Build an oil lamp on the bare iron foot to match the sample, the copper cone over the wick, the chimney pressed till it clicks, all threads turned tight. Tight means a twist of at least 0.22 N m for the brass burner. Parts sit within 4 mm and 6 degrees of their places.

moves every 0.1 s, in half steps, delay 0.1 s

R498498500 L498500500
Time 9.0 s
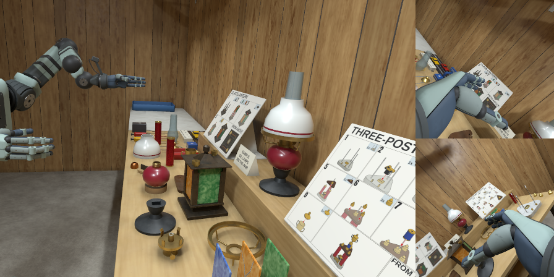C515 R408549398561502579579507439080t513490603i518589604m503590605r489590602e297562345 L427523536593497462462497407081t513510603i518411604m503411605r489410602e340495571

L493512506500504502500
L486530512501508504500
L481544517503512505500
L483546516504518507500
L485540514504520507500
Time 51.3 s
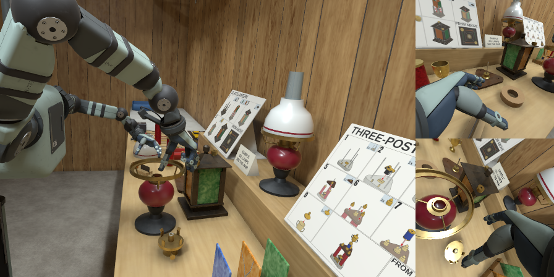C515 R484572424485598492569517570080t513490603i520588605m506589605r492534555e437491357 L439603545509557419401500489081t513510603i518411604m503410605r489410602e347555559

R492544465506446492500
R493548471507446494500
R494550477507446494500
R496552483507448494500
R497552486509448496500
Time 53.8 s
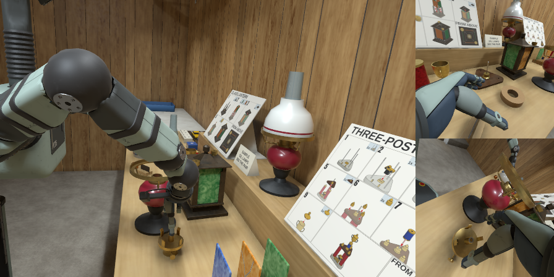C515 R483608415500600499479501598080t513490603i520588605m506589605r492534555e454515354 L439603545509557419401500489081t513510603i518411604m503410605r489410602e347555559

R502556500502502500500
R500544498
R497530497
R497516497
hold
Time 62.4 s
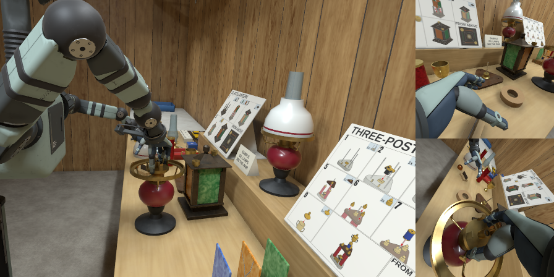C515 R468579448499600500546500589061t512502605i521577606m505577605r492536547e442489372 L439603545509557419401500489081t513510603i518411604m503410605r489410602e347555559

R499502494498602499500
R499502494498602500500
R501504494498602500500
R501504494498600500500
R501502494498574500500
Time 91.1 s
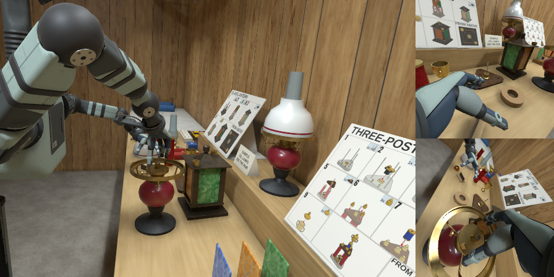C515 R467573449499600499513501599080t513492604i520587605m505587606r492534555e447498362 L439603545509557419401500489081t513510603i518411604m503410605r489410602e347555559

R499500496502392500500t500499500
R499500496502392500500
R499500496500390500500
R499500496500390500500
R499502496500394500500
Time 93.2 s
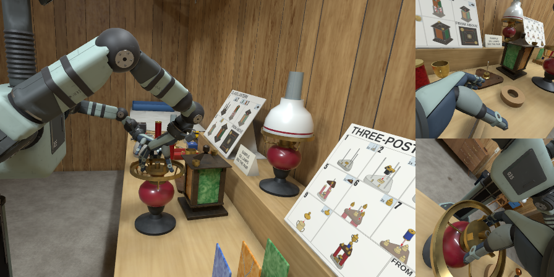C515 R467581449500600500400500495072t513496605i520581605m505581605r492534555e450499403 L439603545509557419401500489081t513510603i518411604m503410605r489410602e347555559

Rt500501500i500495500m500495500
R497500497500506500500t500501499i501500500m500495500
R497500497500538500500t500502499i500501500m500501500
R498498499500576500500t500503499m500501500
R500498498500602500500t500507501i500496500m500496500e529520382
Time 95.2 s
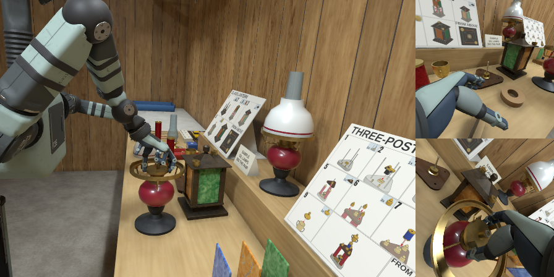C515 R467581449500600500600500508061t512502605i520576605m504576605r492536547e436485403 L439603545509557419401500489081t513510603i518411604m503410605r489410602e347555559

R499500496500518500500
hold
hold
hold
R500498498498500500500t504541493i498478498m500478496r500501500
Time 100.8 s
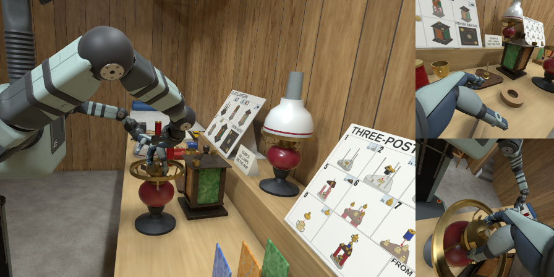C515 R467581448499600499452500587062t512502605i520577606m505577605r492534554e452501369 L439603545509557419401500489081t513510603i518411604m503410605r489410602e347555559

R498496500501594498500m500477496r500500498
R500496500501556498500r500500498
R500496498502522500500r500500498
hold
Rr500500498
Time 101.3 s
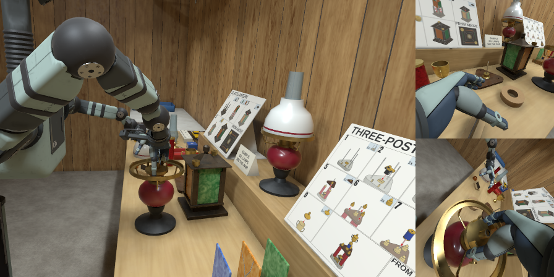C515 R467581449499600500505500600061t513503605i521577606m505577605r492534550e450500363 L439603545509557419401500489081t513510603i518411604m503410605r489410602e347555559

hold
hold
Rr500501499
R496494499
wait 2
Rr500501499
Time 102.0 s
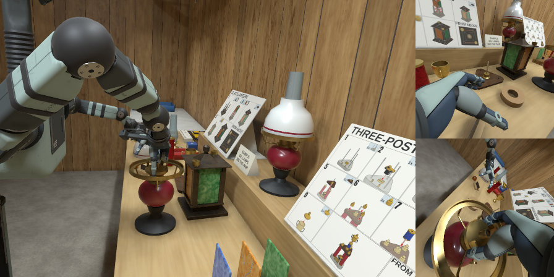C515 R467581449500600500504500600061t513503605i521577606m505577605r492535548e449500364 L439603545509557419401500489081t513510603i518411604m503410605r489410602e347555559

hold
R500496498500506500500
R500496498500514500500
R498496499500522498500
R498496499500526498500
R498496499502526500500
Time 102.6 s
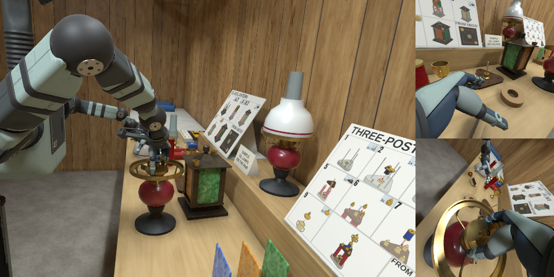C515 R467581449500600499518501598061t513503605i521577606m505577605r492536547e448499364 L439603545509557419401500489081t513510603i518411604m503410605r489410602e347555559

R500496498502524500500
R499496496500524500500
R498496499500524500500
R498496499500526500500
R498496499500526498500
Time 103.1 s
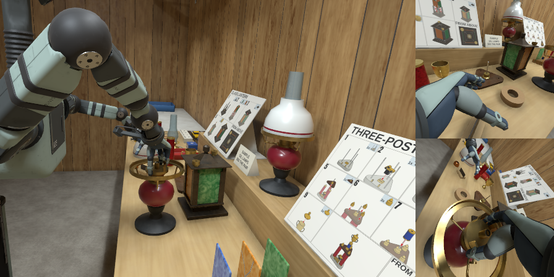C515 R467581449499600500539500592061t513503605i521577606m505577605r492536547e447496366 L439603545509557419401500489081t513510603i518411604m503410605r489410602e347555559

R500496498500524498500
R498496499500524500500
R499496496500526500500e496490517
R499496496500526500500
R500496498500524500500
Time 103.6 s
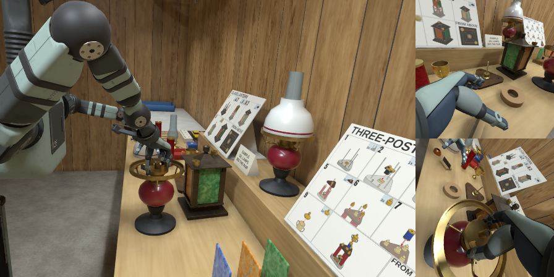C515 R467581449500600500559500581061t513503605i521577606m505577605r492536547e446493371 L439603545509557419401500489081t513510603i518411604m503410605r489410602e347555559

R498496499500524500500
R498496499500526498500
R497496497500526498500
R499496496500522500500
R499496496500514500500
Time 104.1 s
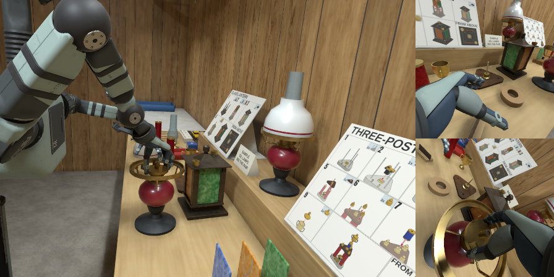C515 R467581449500600500575500566061t511503605i521577606m506577605r492536547e443489378 L439603545509557419401500489081t513510603i518411604m503410605r489410602e347555559

R500496498500510500500
R500496498500510500500
R500496498498510499500
R500496498498510499500
R498498499502498500500t507544490
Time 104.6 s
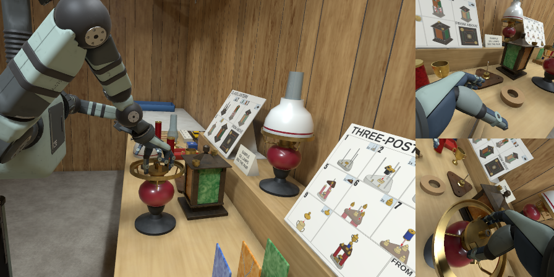C515 R467581449500600500580500561061t511503605i522576606m506577605r492536547e442488381 L439603545509557419401500489081t513510603i518411604m503410605r489410602e347555559

hold
hold
hold
R498498499
Rt503528497i498485500m499486498
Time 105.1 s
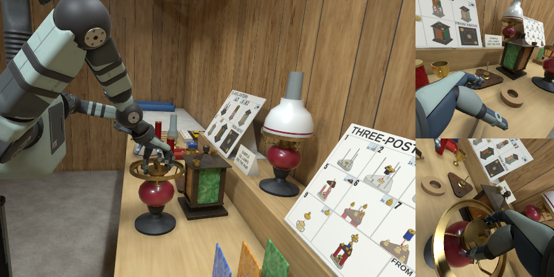C515 R467581449500600501578500563061t512503605i521577606m506577605r492536547e443488380 L439603545509557419401500489081t513510603i518411604m503410605r489410602e347555559

Rt501505500i500498500m500497500
R499496496t500499500i500501500m500501500
hold
R498496499t501500500i500501500m500501500
Ri500501500m500501500
R498494499t501497500i500504500m500504500
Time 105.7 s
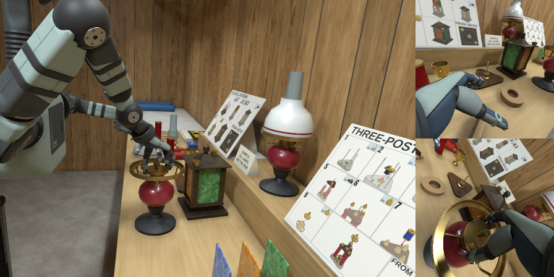C515 R467581449500600501578499562067t512500605i522579605m506579605r492536547e442488380 L439603545509557419401500489081t513510603i518411604m503410605r489410602e347555559

R498482499t501493500i499505501m500508500r500499503
R500468498t501489498i499509499m500509500r500499504
R499454496t501490497r500499505
R499448496t501495498i499504499r500499505
R498452499t500499500r500499504
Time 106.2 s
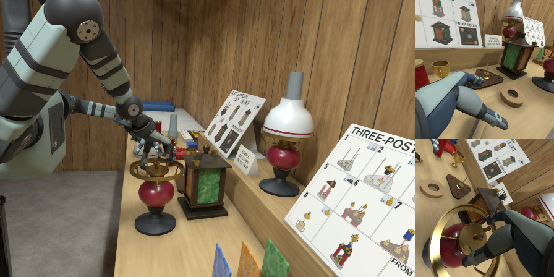C515 R467573449500600501578499562080t513489603i521588605m506589606r492534552e437485376 L439603545509557419401500489081t513510603i518411604m503410605r489410602e347555559

R500464498
R500480498498500500500
Rr500500501
hold
R499500496t500501500
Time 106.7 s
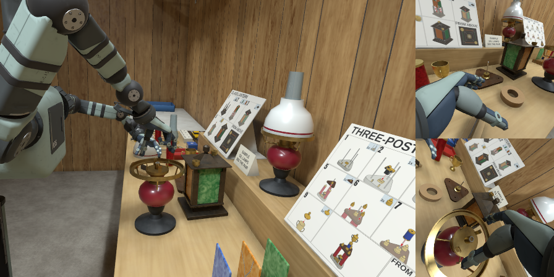C515 R467567449499600500578500562080t513489603i520589604m506589606r492534555e435483375 L439603545509557419401500489081t513510603i518411604m503410605r489410602e347555559

hold
hold
R499502496
hold
hold
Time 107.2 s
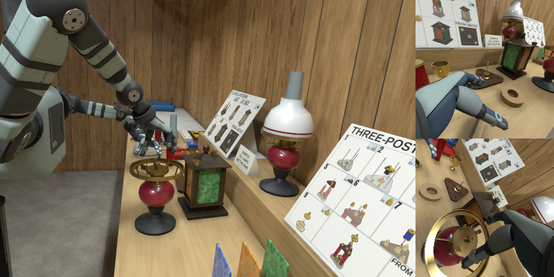C515 R467567449500600500578500562080t513489603i520589604m506589606r492534556e435483375 L439603545509557419401500489081t513510603i518411604m503410605r489410602e347555559

hold
R499504496502490500500t500502501i500498501m499498500
R499512496502476500500t500506502
R499518496500464500500t500502501i500499501m500499500
R499520496500458500500m500499500
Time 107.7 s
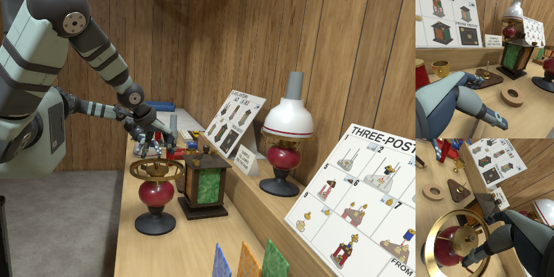C515 R467569449500600501571500571080t513493604i520587605m505588606r492534556e438487371 L439603545509557419401500489081t513510603i518411604m503410605r489410602e347555559

R499524496500456500500
R497526497500458500500
R497528497502466500500t500499500
R498526499502478500500
R498524499500488502500
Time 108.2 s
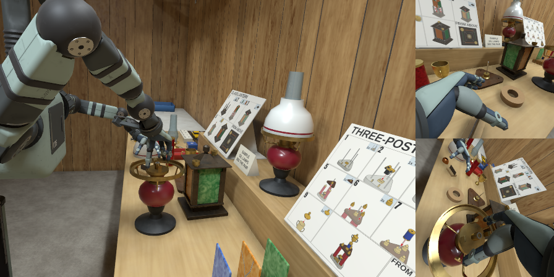C515 R467576449500600500542500591080t513492604i520586605m505587605r492534556e445494365 L439603545509557419401500489081t513510603i518411604m503410605r489410602e347555559

R498522499
R499516496500500500500
R499510496
R497506497
hold
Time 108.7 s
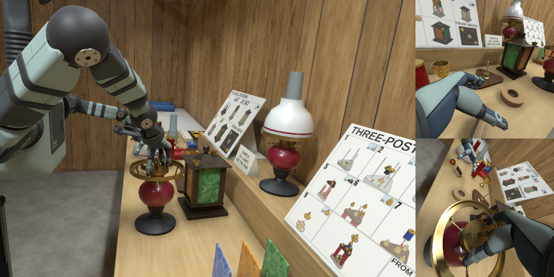C515 R467581448499600500539500592080t513492604i520586605m505587605r492534556e447496366 L439603545509557419401500489081t513510603i518411604m503410605r489410602e347555559

hold
R500498498
Rt500501501i500501500m500499500
R500500498t500504501i500497500m500496500
Rt500505501m500496500
Rt500505500i500497500m500496500
Rt500504500i500496500m500496500
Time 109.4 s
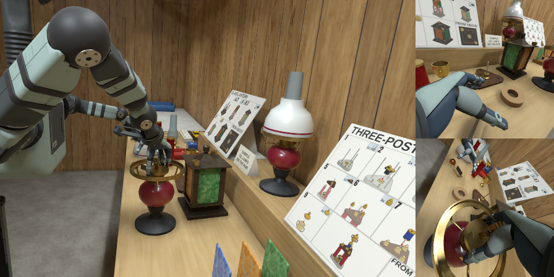C515 R467581449499600500540500592073t513497605i520582606m505583605r492534556e447496366 L439603545509557419401500489081t513510603i518411604m503410605r489410602e347555559

Rt500503500m500495500
Rt500503500i500496500m500495500
Rt500504500i500497500m500495500
Rt500499500i500501500m500500499
Rt500515501i500494501m500492500r500500499
Rt501533497i499484500m500484498r500500498
Rt503546491i499477499m500477496r500500497
hold
Rt502544490i498478499m500477496r500500498
Rr500500498
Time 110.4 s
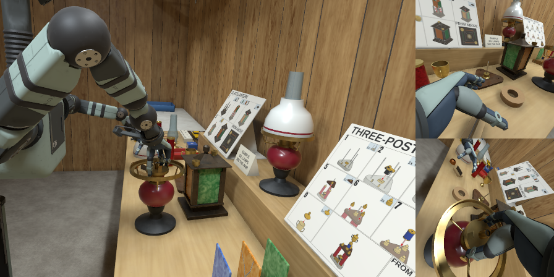C515 R467581448499600500540500592061t513503605i520577606m505577605r492534552e447496366 L439603545509557419401500489081t513510603i518411604m503410605r489410602e347555559

R500500498500502500500r500500498
R500500498500510500500e503502503
R500500498500518500500r500500498
R500500498500524500500
R499500496500526500500
R499500496500526500500t508543490i497478498r500501498
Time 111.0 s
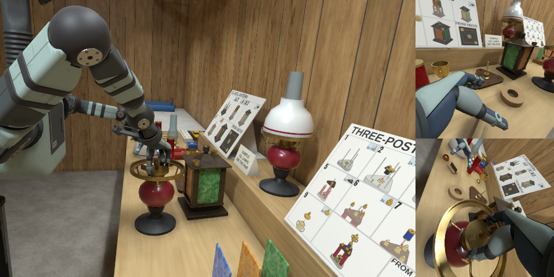C515 R467581449499600500551500586061t508503605i521577606m507578605r492534549e446495368 L439603545509557419401500489081t513510603i518411604m503410605r489410602e347555559

R501500496500526498500
R499500496500496500500t512543490m498475495
hold
Rt512544490m498476495r500501499
hold
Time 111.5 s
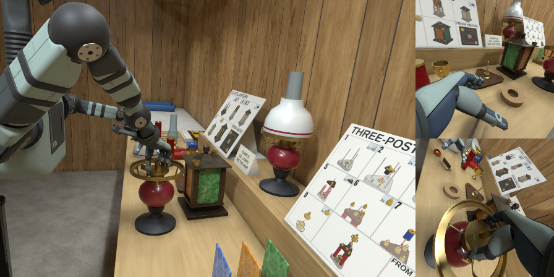C515 R467581449499600501554500584061t511503605i521577606m506578605r492535548e446494369 L439603545509557419401500489081t513510603i518411604m503410605r489410602e347555559

hold
R498498499t507534495i497483500m499482498r500501500
Rt502512500i499494500m500494500r500500501
Rt500499500i500501500m501500500
Rm500501500r500499500
Rt501500500i500501500
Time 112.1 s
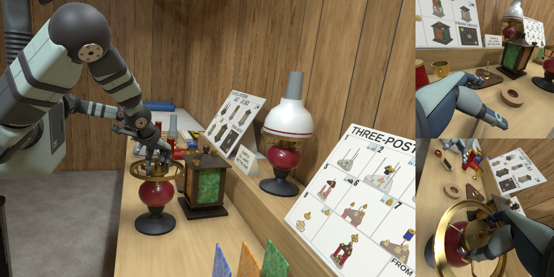C515 R467581449499600501555500584066t511500605i522578606m507579605r492535548e446494369 L439603545509557419401500489081t513510603i518411604m503410605r489410602e347555559

R499496496t501500500i500501500m500501500
R499484496t501498500i500503500m500503500
R500472498t501493500i499507500m500506500r500499502
R498456499t501490499i499509499m499509500r500499505
R498448499
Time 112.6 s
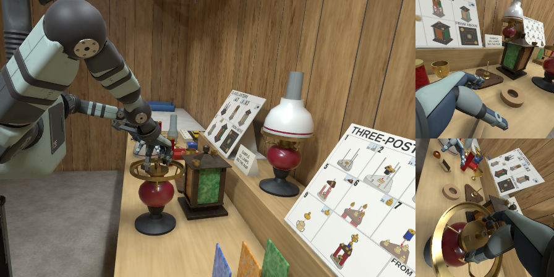C515 R467576449499600501555500583080t512494604i521586605m506586605r492534549e443492368 L439603545509557419401500489081t513510603i518411604m503410605r489410602e347555559

R500450498i499503499r500499505
R499460496r500500504
R499476496t500499500
R500490498
Rr500500501
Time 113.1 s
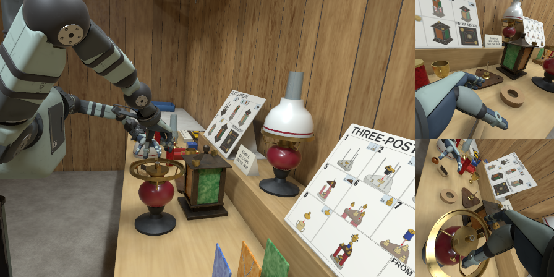C515 R467567449499600501555500583080t512490603i520589604m505590605r492534555e439489365 L439603545509557419401500489081t513510603i518411604m503410605r489410602e347555559

hold
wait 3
Li501500500r500507501
Lm501500500r500532497
Li502500500m502500500r501553476
Lr502546460
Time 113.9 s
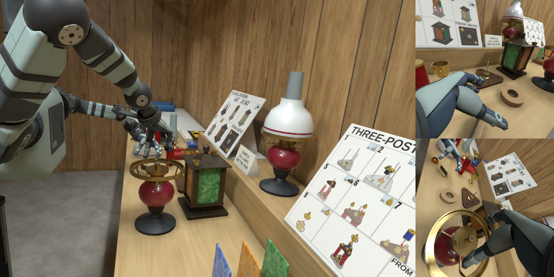C515 R467567449499600501555500583080t512490603i520589604m505590605r492534555e439489366 L439603545509557419401500489081t513510603i519411604m504410605r490443598e347555559

Lr501524459
hold
Lr501499491
Lr501499496
R506498490500502500500 L493500504504500501500t500497501i500506501m500503500
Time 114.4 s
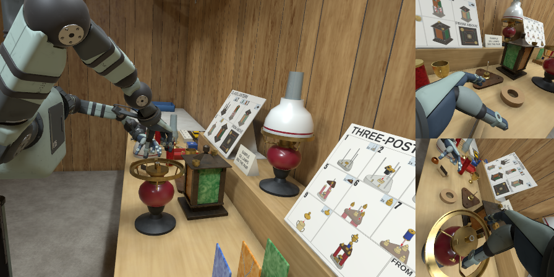C515 R467567449499600501555500583080t512490603i520589604m505590605r492534555e439489366 L439603545509557419401500489081t513511603i520411604m505410605r492466557e347555559

R521496476502506501500 L484502512511498502500t500493501i500510501m500507500
R540494460505512505500 L478506520519498502500t500490501i500512501m500510500
R554494444506520509500 L476506520525498502500t500489500i500510500m500511500
R564494431509530510500 L475506523532496503500t500490500i500504500m500510500
R568492424513540513500e498534441 L473508525536496506500t500496500i500503500m500505500
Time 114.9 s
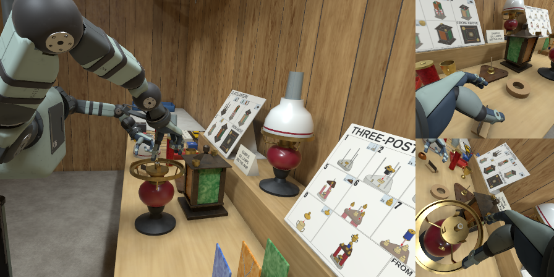C515 R478566438493600506567500575080t512490603i520589604m505590605r492534555e439493356 L434605551510571430401500487060t513497604i520426605m505424605r492466555e343557558

R569490418516546515500 L472508527536496506500t500498500i501500500m500501500
R570492413518550514500 L472508527536496506500t500492500i500504500m500502500
R567492412519550512500 L471510525536496506500t500498500i500501500
R562490409521548509500 L471510525537496508500t500495500i500502500m500503500
R558490408522548507500 L471510525537496508500t500502500i500499500m500501500
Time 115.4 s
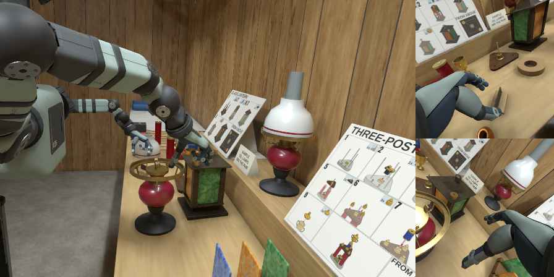C515 R496564417488596527592500540080t512490603i520589604m505590605r492534555e435503340 L427609559507590458401500483052t513492605i520428606m505427605r492466555e336558555

R555490404522550507500 L472510527537496508500
R553490403524550505500 L473512525534496506500
R548490400523548503500e474550451 L477514522532496505500
R540490400522548499500e474558451 L481516517526498504500
R535490397522548497500e474570453 L485522514517498504500
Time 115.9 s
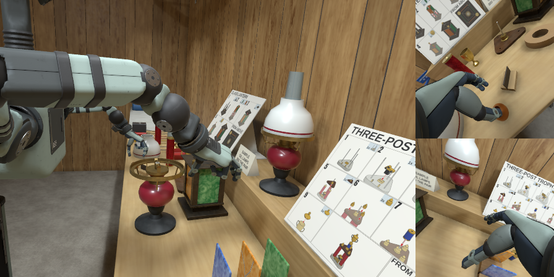C515 R510562392502587549600500496080t512490603i520589604m505590605r492534555e428515327 L421613567503599486402500480053t513493605i520427606m505428605r492466555e331559552

R530490396521548495500e475578457 L488520511
R524490393523550494500e474586461 L493510506502500501500
R517488393523550492500e472582468 L498500500
R509490393520550491500e469578473
R501490393520548487500
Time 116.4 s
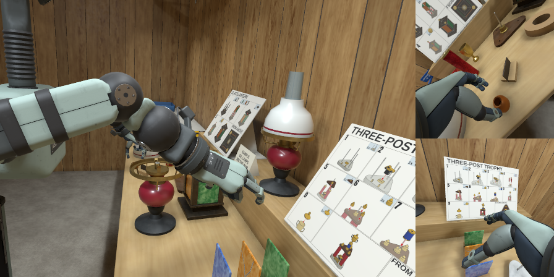C515 R516559364531575559588500453080t512490603i520589604m505590605r492534555e421537317 L419615568502599490402500480053t513493605i520427606m505428605r492466555e331560551

R495488392519548485500
R489488396517548486500
R482488399515544486500e463554492
R477490407511536487500e462546495
R475492415508526490500e467542498
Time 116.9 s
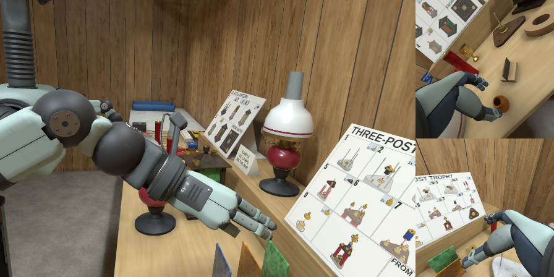C515 R514556337561560551563500423080t512490603i520589604m505590605r492534555e411553314 L419615568502599489402500480053t513493605i520427606m505428605r492466555e331559551

R480492433504516493500
R484494450501508496500
R489494470500504498500
hold
hold
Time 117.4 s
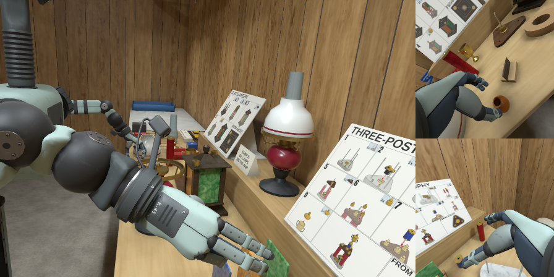C515 R511555326567557547557500418080t512490603i520589604m505590605r492534555e407558314 L419615568502599489402500480053t513493605i520427606m505428605r492466555e331559551

hold
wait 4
R497498503 L498500500
hold
hold
hold
